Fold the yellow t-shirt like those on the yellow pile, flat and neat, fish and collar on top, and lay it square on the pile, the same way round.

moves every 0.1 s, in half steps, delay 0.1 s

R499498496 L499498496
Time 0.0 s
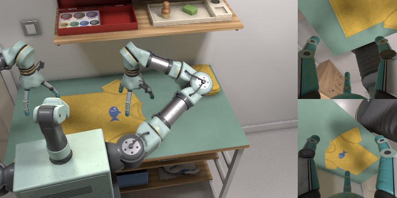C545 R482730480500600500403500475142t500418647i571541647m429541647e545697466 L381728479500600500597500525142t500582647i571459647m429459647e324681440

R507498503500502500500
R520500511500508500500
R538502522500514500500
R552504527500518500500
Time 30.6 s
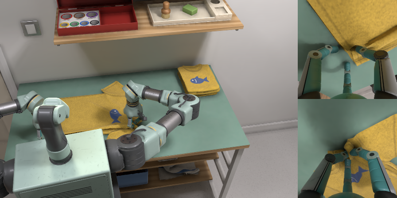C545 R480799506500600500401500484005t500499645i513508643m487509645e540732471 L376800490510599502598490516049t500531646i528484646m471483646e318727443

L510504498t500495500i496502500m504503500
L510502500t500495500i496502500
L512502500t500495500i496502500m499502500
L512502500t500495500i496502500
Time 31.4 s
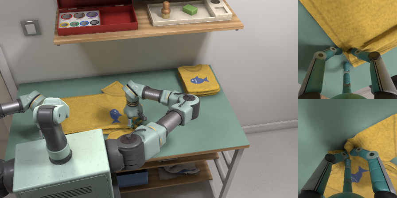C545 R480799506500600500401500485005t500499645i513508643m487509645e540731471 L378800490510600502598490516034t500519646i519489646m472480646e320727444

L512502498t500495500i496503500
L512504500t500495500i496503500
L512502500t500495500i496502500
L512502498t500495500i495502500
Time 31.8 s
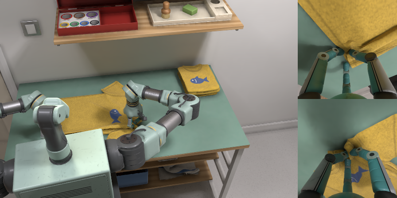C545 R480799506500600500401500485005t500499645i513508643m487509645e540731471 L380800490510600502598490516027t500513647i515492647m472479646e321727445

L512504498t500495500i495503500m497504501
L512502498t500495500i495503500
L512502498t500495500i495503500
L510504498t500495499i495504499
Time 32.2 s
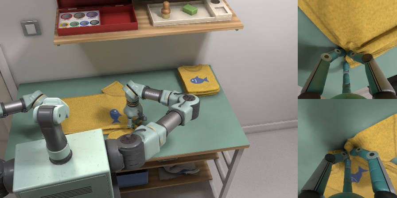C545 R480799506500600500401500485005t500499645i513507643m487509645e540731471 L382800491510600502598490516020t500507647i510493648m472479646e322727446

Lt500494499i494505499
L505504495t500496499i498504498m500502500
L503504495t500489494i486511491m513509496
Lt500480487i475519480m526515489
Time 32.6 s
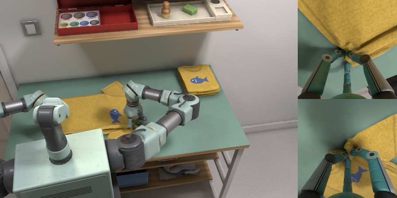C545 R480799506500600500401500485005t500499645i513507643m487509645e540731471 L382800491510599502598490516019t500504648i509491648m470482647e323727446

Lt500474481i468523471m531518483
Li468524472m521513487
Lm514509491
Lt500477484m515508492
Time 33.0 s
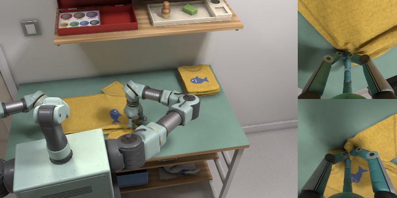C545 R480799507500600500401500485005t500499645i513507643m487509645e540731471 L383801491510599502598490516000t500500645i502492645m486493640e323727446

hold
hold
hold
L499500496m516508491
Lt500476483
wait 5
R500492498 L497494496
R498486498502498502500 L495488497502498500500
R498478500504498501500 L495480497504498499500
R498474500 L494472499
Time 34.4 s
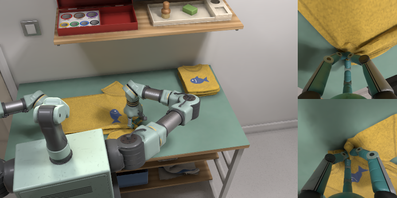C545 R480798507500600500401500484005t500499645i513507643m487509645e540731471 L382800491510599502598489516001t500501645i501491646m486493640e323727446

R498468502506500501500 L494466499506500501500
R499466504506500501500 L492464501506500501500
R499464506509500503500 L492462501506500501500
R497464507508500501500 L491460506506500501500
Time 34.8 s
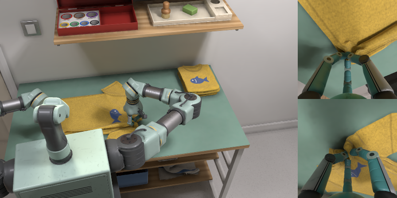C545 R480794507499600504401500484005t500499645i513507643m487509645e541729471 L382795491510599506598489516001t500501645i501491646m486493640e321724445

R497462507508500501500 L491460506506500501500
R497462509506500501500 L491460508508500501500
R498462511506500501500 L489462508508500501500
R497466509506500501500 L490464510509500503500
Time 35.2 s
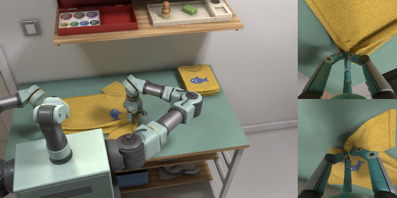C545 R480788509499600508401500484005t500499645i513507643m487509645e542727470 L380789492510599509598489516001t500501645i501491646m486493640e319720444

R496468509506500501500 L492466510i473524473
R497472509506500501500 L494468509506500501500
R497476509 L495474507
R499480506504500501500 L495480505504500501500
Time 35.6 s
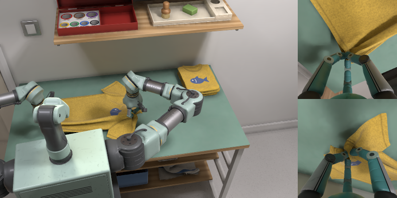C545 R479783511498599512401500484005t500499645i513507643m487509645e542724471 L379783495509599513598489515001t500501646i501491646m486493640e318717444

L496486503
R498492500
hold
hold
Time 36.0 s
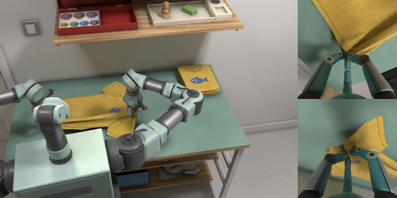C545 R479781512497599513401500484005t500499645i513508643m487509645e542724471 L378781496508599515598489515001t500501646i501491646m486493640e318715444

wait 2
R498490500502500500500 L498492500502500500500
R499484504504500499500 L497486505504500499500
R497476509506500501500 L496476511506500501500
R496472513508500501500 L494472513508500501500
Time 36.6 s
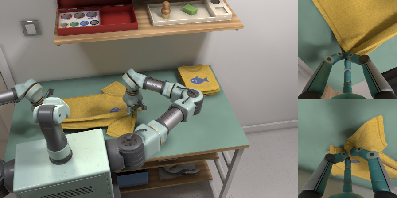C545 R479780513497599514401500484005t500499645i513507643m487509645e542723471 L378780496508598516598489515001t500501646i501491646m486493640e318715444

R497466515508500501500 L495466515509500503500
R495464519510500500500 L495464517511500502500
R495460519511500502500 L495460519511500502500
R496458521511500502500 L494460521511500502500
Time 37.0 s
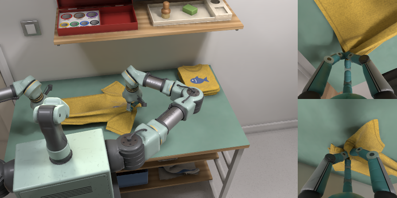C545 R479775516497598519401500484005t500499645i513508643m487509645e542721471 L377775499507598521598490514001t500501646i501491646m486493640e318712444

R496456521511500502500 L494456521513500502500
R496454521513500502500 L494456521513500502500
R494456521513500502500 L494456521513500502500
R494456523513500502500 L492456524513500502500
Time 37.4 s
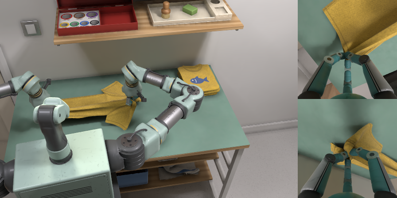C545 R478768520496597525401500484005t500499645i513507643m487509645e542719472 L377768504506596527599490514001t500501646i501491646m486493640e318708443

R496458521512500500500 L494458521513500502500
R496460521510502500500 L494460521510500500500
R497462517510502500500 L495464517510500500500
R497466515508500501500 L495468515508500501500
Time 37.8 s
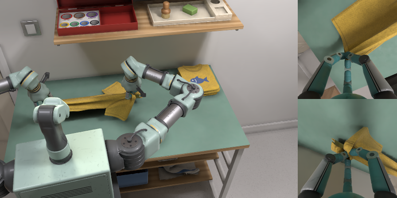C545 R477761525495595532401500484005t500499645i513507643m487509645e541716472 L376761508505594534599490513001t500501646i501491646m486493640e318704443

R496472513508500501500 L496472511509500503500
R497476509506500501500 L496476509
R497486505504500501500 L497484505
R498490500 Lm517508491
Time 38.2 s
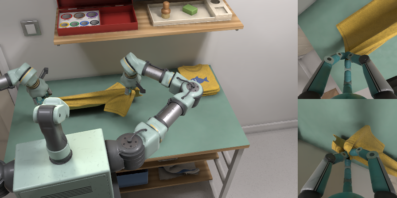C545 R477756528495593536401500484005t500499645i513507643m487509645e540714473 L375756511505592538599490512001t500501646i501491646m486493640e319702443

hold
hold
hold
hold
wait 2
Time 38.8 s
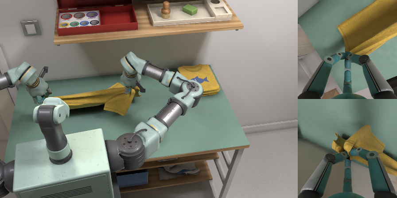C545 R476756528494593537401500484005t500499645i513507643m487509645e540714473 L375756511504592538599490512001t500501646i501491646m486493640e319702443

hold
R499498504502500500500e494496503 L498498502502500500500
R497498509 L497498509
R497498515504500501500 L497498515504502501500
R495498519504500501500 L495498519504502501500
R496500521506500501500 L494500521506500501500
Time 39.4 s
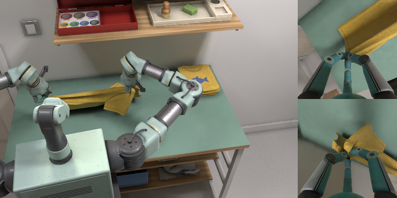C545 R476756530494592538401500484005t500499645i513507643m487509645e540714473 L375756513504592540599490512001t500501646i501491646m486493640e319702443

R496500523506500501500 L494500523506500501500
R494502525508500501500 L494502525508500501500
R494504525508500501500 L494504525508500501500
R494512525508500501500 L494512525508500501500
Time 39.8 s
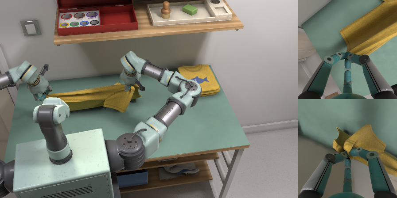C545 R476756535493591541401500484005t500499645i513507643m487509645e539715474 L374756518504590543599490511001t500501646i501491646m486493640e320703444

R496518523508500501500 L494518523508500501500
R497524509 L497526509
R499526492 L501528492
R504522475 L504524475
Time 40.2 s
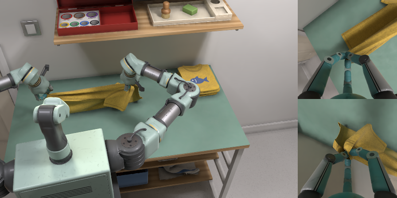C545 R475760539493589545401500484005t500499645i513507643m487509645e538717475 L373759522504589546599490511001t500501646i501491646m486493640e321706445

R506516464498500500500 L504516465498500500500
R506510456 L504510457
R506508454496500501500 L504508453496500501500
R506508454494500499500 L506510452494500499500
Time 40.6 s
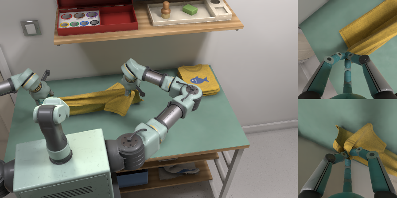C545 R476764533493589544401500484005t500499645i513507643m487509645e540719473 L374763516504589546599490511001t500501646i501491646m486493640e319708444

R506512456494500499500 L506512454494500499500
R504516457494500499500 L505516459494500499500
R505520459494500499500 L503520461494500499500
R505524462494500499500 L503524463494500499500
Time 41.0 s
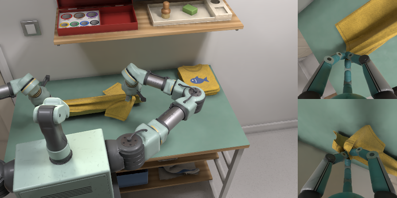C545 R477766525493591541401500484005t500499645i513507643m487509645e543720470 L375766509504590543599491511001t500501646i501491646m486493640e317708442

R506526464494500499500 L505528462494500499500
R504528465494500499500 L506530464494500499500
R504528465494500499500 L504530465494500499500
R504526467 L502528467494500499500
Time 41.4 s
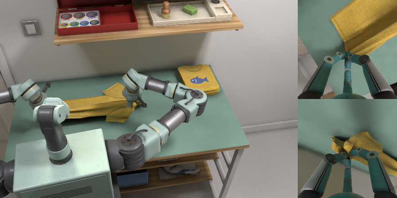C545 R478771519493592538401500484005t500499645i513507643m487509645e545722468 L376771503504592539599490512001t500501646i501491646m486493640e315711441

R505526469496500499500 L502526467496500499500
R505524469496500499500 L505524469496500499500
R503524471496500499500 L505524471496500499500
R503522471496500499500 L503524473496500499500
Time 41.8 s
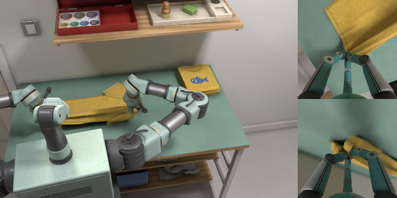C545 R479776514494593535401500484005t500499645i513507643m487509645e547724466 L377776498505593536599490512001t500501646i501491646m486493640e314713440

R504522475496500499500 L501522473496500499500
R504520475496500499500 L502520475
R502518477496500499500 L502518477496500499500
R502516479e502500498 L502518479
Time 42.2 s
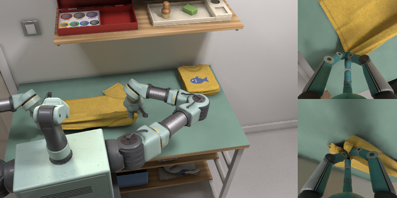C545 R480781510495594532401500484005t500499645i513507643m487509645e548725465 L378781493505594534599490512001t500501646i501491646m486493640e314716440

R501514482 L503516481
R501512484498500500500 L501514484498500500500
R501508486 L501510486
R501506492
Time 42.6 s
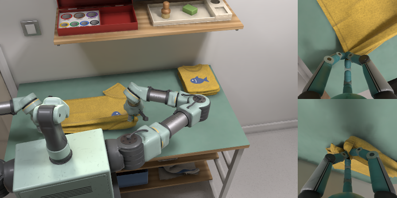C545 R480784507495595531401500484005t500499645i513507643m487509645e549726464 L378784491506594533599490512001t500501646i501491646m486493640e313718439

hold
hold
hold
R499500492498500498500 L497504494
R500504488 L499510492498500500500
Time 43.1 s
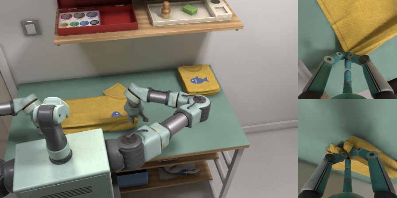C545 R480785507495595531401500484005t500499645i513507643m487509645e549726464 L378784490506594532599490512001t500501646i501491646m486493640e313718439

R501508484496500499500 L498516488496500499500
R503512481494500499500 L499518486496500499500
R504514477494500499500 L499522482496500499500
R503516473494500499500 L500522478496500499500
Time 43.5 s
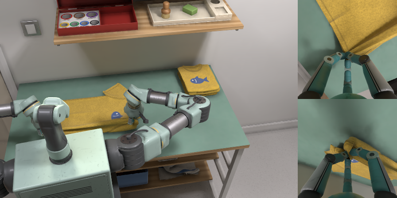C545 R480787504495596528401500484005t500499645i513507643m487509645e549727464 L378787488506595530599490513001t500501646i501491646m486493640e313720439

R505516469496500499500 L501524473494500499500
R504516467496500499500 L503522469
R506516464496500499500 L502522465494500501500
R506516464496500499500 L503520461
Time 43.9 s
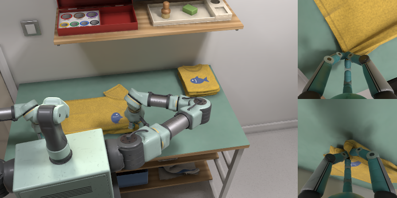C545 R481790499496597525401500484005t500499645i513508643m487509645e550728462 L379792484506596527599490513001t500501646i501491646m486493640e313722438

R507516462496500499500 L503518461494500499500
R507516462496500499500 L505516460
R505514462494500499500 L503514461494500499500
R506514464494500499500 L505512460494500499500
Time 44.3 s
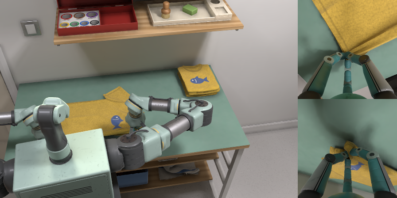C545 R483793493496597522401500484005t500499645i513508643m487509645e552729460 L380795478507597525599490513001t500501646i501491646m486493640e312725437

R506514466494500499500 L503510461
R507512468496500499500 L503508463496500499500
R505512469496500499500 L502508467496500499500
R503510471496500499500 L503506469496500499500
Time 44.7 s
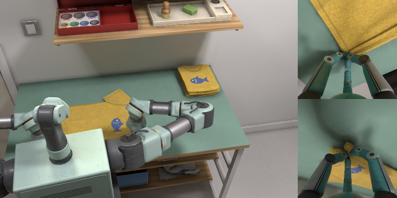C545 R484796488497598519401500484005t500499645i513508643m487509645e553730459 L380798471507597522599490513001t500501646i501491646m486493640e311726436

R502508477 L503504473496500499500
R503504481498500498500 L502502477
R502502487 L501500486498500500500
hold
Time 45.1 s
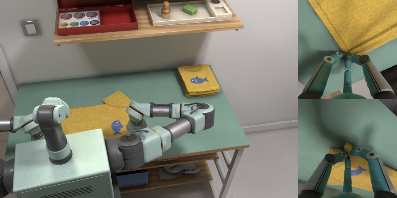C545 R484798484497598517401500484005t500499645i513508643m487509645e553731458 L381799468508598520598489514001t500501646i501491646m486493640e311728435

hold
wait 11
Rt500518487i481489487m525484482 Lt500479486i475519477m515507493
Rt500501496i492495496m512491493 Lt500497495i491509490m507502499
Rt500483500i506503502m496501500 Lt500519502i511498499m496496505
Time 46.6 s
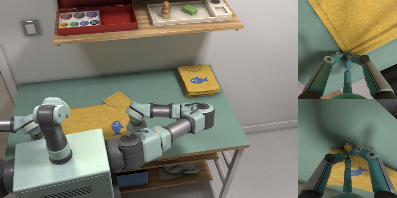C545 R484798483498599517401500484005t500499645i513507643m487509645e553731458 L381799467507598519599490514001t500501646i501490646m486493641e311728435

Rt500478501i511507504m490505502 Lt500522501i519493500m493494505
Rt500475502i513508504m488508502 Lt500521501i522492502m492493505
Rt500486502i507505503 Lt500511500i514497502m495497502
Rt500496501i502501501m497502501 Lt500504500
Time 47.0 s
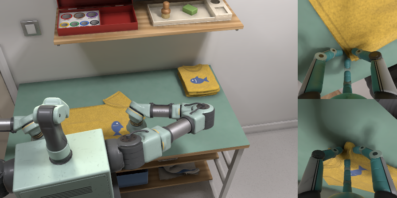C545 R484798483498599517401500484036t500474646i523513646m478513646e553731458 L381799467507598519599490514031t500523646i519486646m479488647e311728435

hold
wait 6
R499494496 L497496496
R501490496 L495492495
R501484496 L491486494
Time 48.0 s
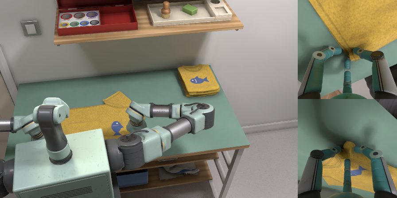C545 R484798483498599517401500484038t500473647i523513647m477514647e553731458 L381799467507598519599490514035t500526646i522487646m478488647e311728435

R503480495 L489480494
R503476495 L487476494
R506472497498500500500 L487472496498500498500
R504470499496500501500 L487470498496500499500
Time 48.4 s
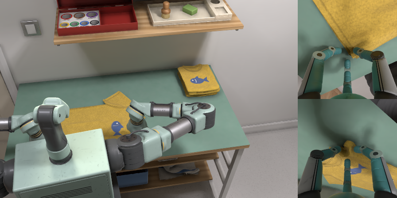C545 R485795483498599517401500484038t500473647i523513647m477514647e554730457 L379796466507598519599490514035t500526646i522487646m478488647e309726434

R504470501494500499500 L488468502494498499500
R505472503492500499500 L489468504492500499500
R505472505491500497500 L489470508490500500500
R505476507492500499500 L493472507489500498500
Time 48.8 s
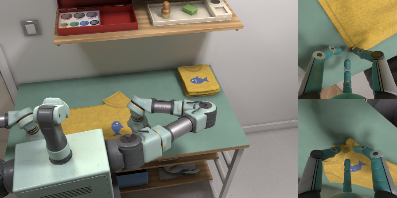C545 R486791483498599514401500484038t500473647i523513647m477514647e555727457 L377791466508598516598490515035t500526646i522487646m478488647e308722433

R503478506492500499500 L495476507491500497500
R501484504 L499482504
hold
hold
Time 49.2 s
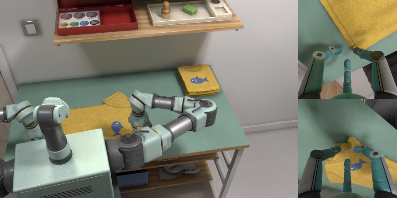C545 R487787484498600509401499484038t500473647i523513647m477514647e555726458 L377787468509599511598489515035t500526646i522487646m478488647e308719433

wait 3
R502498498
hold
hold
R500498498
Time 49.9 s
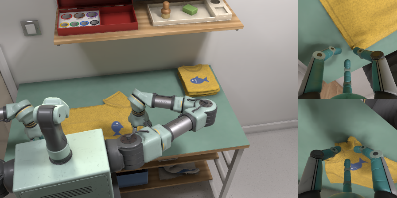C545 R487787485498600509401499484038t500473647i523513647m477514647e555725458 L377787468509599510598489515035t500526646i522487646m478488647e308719433

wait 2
R498498513498500498500t500499500i501501500m499501500 L496498509498498500500
R499498527 L494498523
R498498545t500499500 L493498540496500501500
R500498555498500498500e478492526 L493498550
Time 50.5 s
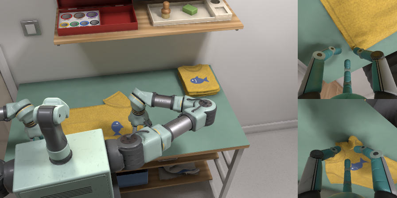C545 R487787487499600508401500484040t500472647i524514647m476514647e554726459 L376787469509599510598490516035t500526646i522487646m478488647e308719434

R499498565496500499500e473494531 L492498558496500499500
R499498571496500499500 L491498565
R498498578496500499500 L490498569496500499500
R496498582496500499500 L490500571496500499500
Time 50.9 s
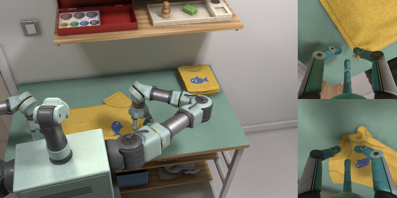C545 R487787497499600505401500484041t500472647i524514647m476514647e550725463 L375787479509599507598490516035t500526646i522487646m478488647e311718437

R496500582 L491502573496500499500
R496502580496500499500 L491506573496500499500
R496510578 L490510569
R497516574498500498500 L491518563498500498500
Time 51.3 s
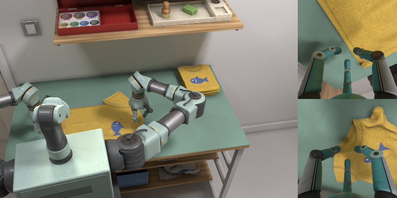C545 R486788512500600502401500484041t500472647i524514647m476514647e544725469 L373788492510599504598490516035t500526646i522487646m478488647e317718442

R498524565498500498500 L492522556498500498500
R498524557 L495526552497500496500
R496524547 L496522543
R497518539500500500500 L496520533
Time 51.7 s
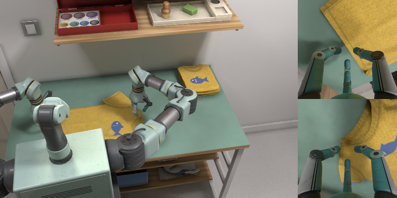C545 R486792524500600500401500484041t500472647i524514647m476514647e536727475 L372792503511599502598489516035t500526646i522487646m478488647e323720447

R498510523 L497510519
hold
R498498500
hold
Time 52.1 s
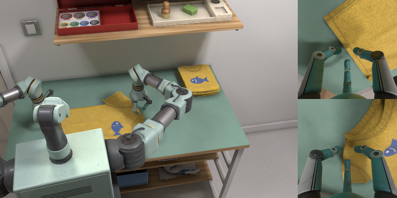C545 R486795530500600500401500484041t500472647i524514647m476514647e533728477 L372795508512599501598488516035t500526646i522487646m478488647e326722449

hold
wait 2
R499502496 L500504498
R499506496498500502500 L500508498
R497512496499502504500 L500516498
